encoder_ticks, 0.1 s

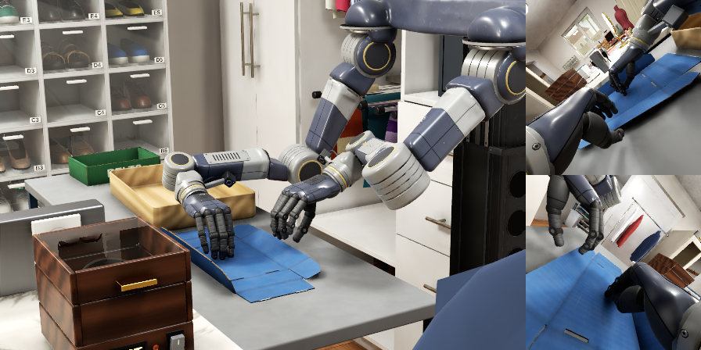R joints 12 36 -10 56 72 -94 -91, 521 -67 873, 1 49 -87, -1 87 49, 0, tips 13 55 117, 23 48 125, 2 54 126, -12 51 122, -28 53 110. L joints 5 58 -111 108 -2 -105 108, 394 -34 900, 37 1 -93, -93 -1 -37, 31, tips 15 -24 125, 21 -70 125, 4 -70 126, -13 -70 121, -28 -72 109. Torso joints 607. Base. Camera 1221 1448 1466, -45 -86 -25, -88 47 -2
2190,2457,1929,2682,2870,979,1009,0,13,55,117,23,48,125,2,54,126,-12,51,122,-28,53,110,2105,2711,787,3279,2028,853,3277,31,15,-24,125,21,-70,125,4,-70,126,-13,-70,121,-28,-72,109,607,0,0,2048

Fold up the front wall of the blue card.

2187,2452,1924,2670,2858,985,1002,0,13,46,120,24,49,125,4,50,125,-12,51,122,-28,53,110,2159,2718,768,3286,2039,902,3266,31,15,-25,124,21,-69,125,4,-70,126,-13,-71,121,-28,-72,109,606,0,0,2048
